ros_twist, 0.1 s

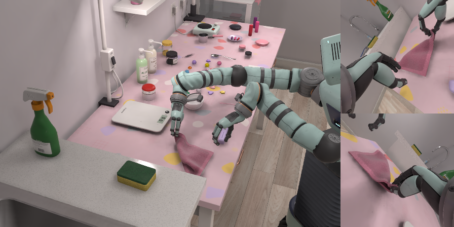R 801 -232 44, 19 24 -95, 59 75 31, 0, tips 14 33 104, 17 46 105, 3 43 104. L 696 -83 87, 17 3 -99, -98 -13 -17, 30, tips 13 -18 104, 18 -60 105, 4 -60 105. Camera 1295 818 917, -34 -76 -56, -92 40 1

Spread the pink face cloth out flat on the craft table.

right_twist: {linear: {x: 0.000, y: 0.000, z: 0.000}, angular: {x: 0.00, y: 0.00, z: 0.00}}
right_gripper: {position: 0.000}
right_thumb: {thumb_x: 0.000, thumb_y: 0.000, thumb_z: 0.000}
right_index: {index_x: 0.000, index_y: 0.000, index_z: 0.000}
right_middle: {middle_x: 0.000, middle_y: 0.000, middle_z: 0.000}
left_twist: {linear: {x: 0.039, y: -0.109, z: -0.111}, angular: {x: -0.04, y: 0.12, z: 0.35}}
left_gripper: {position: 0.028}
left_thumb: {thumb_x: 0.000, thumb_y: 0.000, thumb_z: 0.000}
left_index: {index_x: 0.000, index_y: 0.000, index_z: 0.000}
left_middle: {middle_x: 0.000, middle_y: 0.000, middle_z: 0.000}
